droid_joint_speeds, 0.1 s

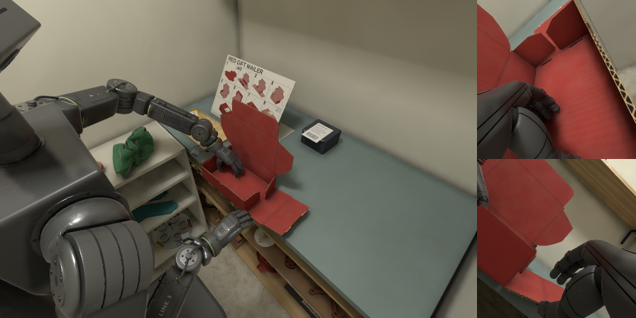R joints -35 15 -25 126 -78 -29 78, 365 -121 837, 70 1 -71, 71 1 70, 31, tips 13 18 104, 18 61 105, 4 61 105, -11 61 102, -23 64 92. L joints 70 41 -103 92 87 -29 -22, 496 97 794, 0 -1 -100, -39 92 -1, 59, tips 13 -3 104, 17 -75 105, 3 -74 105, -11 -77 102, -23 -77 91. Torso joints 731. Base. Camera 124 -425 1488, 45 55 -70, 74 -67 -6

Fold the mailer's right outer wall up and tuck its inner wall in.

[0.37, 0.23, -0.40, -1.06, -1.42, -1.11, 1.71, 0.62, 0.000, 0.000, 0.000, 0.000, 0.000, 0.000, 0.000, 0.000, 0.000, 0.000, 0.000, 0.000, 0.000, 0.000, 0.000, 0.00, 0.01, 0.00, 0.00, 0.00, 0.00, 0.00, 0.25, 0.000, 0.000, 0.000, 0.000, 0.000, 0.000, 0.000, 0.000, 0.000, 0.000, 0.000, 0.000, 0.000, 0.000, 0.000, 0.000, 0.000, 0.000, 0.00]
